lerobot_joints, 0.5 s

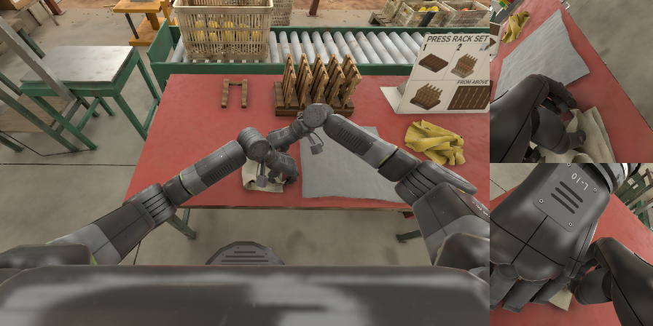R joints 50 35 -62 84 88 -66 -57, 454 -110 829, 0 0 -100, -2 100 0, 0, tips 12 49 120, 22 56 125, 3 58 126, -13 51 122, -28 53 109. L joints 37 5 -58 88 51 -71 -29, 363 -126 821, 0 0 -100, -2 100 0, 38, tips 15 -21 124, 21 -74 125, 4 -73 125, -13 -74 122, -27 -76 109. Torso joints 338. Base. Head 0 57. Camera 68 -2 1415, 53 0 -85, 0 -100 0
{"right_j1.pos": 50.5, "right_j2.pos": 35.3, "right_j3.pos": -62.3, "right_j4.pos": 83.8, "right_j5.pos": 88.4, "right_j6.pos": -65.7, "right_j7.pos": -57.3, "right_grip.pos": 0, "right_thumb_x.pos": 12.1, "right_thumb_y.pos": 48.6, "right_thumb_z.pos": 120.5, "right_index_x.pos": 22.1, "right_index_y.pos": 56.2, "right_index_z.pos": 125.2, "right_middle_x.pos": 3.4, "right_middle_y.pos": 58.3, "right_middle_z.pos": 125.9, "right_ring_x.pos": -12.6, "right_ring_y.pos": 51.3, "right_ring_z.pos": 122.0, "right_little_x.pos": -27.6, "right_little_y.pos": 53.2, "right_little_z.pos": 109.2, "left_j1.pos": 37.4, "left_j2.pos": 4.7, "left_j3.pos": -58.4, "left_j4.pos": 88.5, "left_j5.pos": 51.4, "left_j6.pos": -70.9, "left_j7.pos": -28.9, "left_grip.pos": 39, "left_thumb_x.pos": 14.9, "left_thumb_y.pos": -21.1, "left_thumb_z.pos": 124.5, "left_index_x.pos": 20.9, "left_index_y.pos": -73.7, "left_index_z.pos": 125.3, "left_middle_x.pos": 3.9, "left_middle_y.pos": -73.5, "left_middle_z.pos": 125.4, "left_ring_x.pos": -12.7, "left_ring_y.pos": -74.2, "left_ring_z.pos": 121.6, "left_little_x.pos": -27.0, "left_little_y.pos": -75.7, "left_little_z.pos": 109.0, "t1.pos": 337.7, "forward.pos": 0.0, "left.pos": 0.0, "turn_left.pos": 0.0, "pan.pos": 0.1, "tilt.pos": 57.4}

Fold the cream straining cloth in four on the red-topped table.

{"right_j1.pos": 50.4, "right_j2.pos": 35.3, "right_j3.pos": -62.3, "right_j4.pos": 83.8, "right_j5.pos": 88.4, "right_j6.pos": -65.7, "right_j7.pos": -57.3, "right_grip.pos": 0, "right_thumb_x.pos": 20.2, "right_thumb_y.pos": 79.1, "right_thumb_z.pos": 100.5, "right_index_x.pos": 19.1, "right_index_y.pos": 33.8, "right_index_z.pos": 114.0, "right_middle_x.pos": 4.6, "right_middle_y.pos": 43.9, "right_middle_z.pos": 119.0, "right_ring_x.pos": -12.6, "right_ring_y.pos": 51.5, "right_ring_z.pos": 122.0, "right_little_x.pos": -27.6, "right_little_y.pos": 53.1, "right_little_z.pos": 109.3, "left_j1.pos": 37.4, "left_j2.pos": 4.7, "left_j3.pos": -58.4, "left_j4.pos": 88.5, "left_j5.pos": 51.4, "left_j6.pos": -70.9, "left_j7.pos": -28.9, "left_grip.pos": 22, "left_thumb_x.pos": 15.0, "left_thumb_y.pos": -29.5, "left_thumb_z.pos": 124.5, "left_index_x.pos": 20.9, "left_index_y.pos": -64.1, "left_index_z.pos": 125.3, "left_middle_x.pos": 3.9, "left_middle_y.pos": -63.9, "left_middle_z.pos": 125.5, "left_ring_x.pos": -12.7, "left_ring_y.pos": -64.6, "left_ring_z.pos": 121.6, "left_little_x.pos": -27.0, "left_little_y.pos": -66.1, "left_little_z.pos": 109.0, "t1.pos": 337.7, "forward.pos": 0.0, "left.pos": 0.0, "turn_left.pos": 0.0, "pan.pos": 0.2, "tilt.pos": 57.3}
